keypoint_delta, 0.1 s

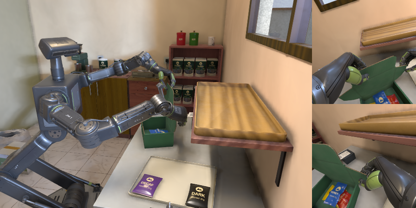R 97 448 1044, -9 72 68, 99 -1 14, 12, tips 15 32 124, 21 58 126, 4 60 125, -12 60 122, -28 61 109. L 69 346 1237, 20 89 -41, -98 18 -8, 10, tips 15 -35 125, 21 -60 125, 4 -59 126, -12 -60 122, -28 -61 110. Base. Camera 636, 0 34 94, 100 0 0

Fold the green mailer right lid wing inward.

R500500500508499501494499499t500503501i500494500m500495500r500495500l500495500 L500500500508498501491501500t500495500i500505500m500505500r500505500l500506500 B500500500
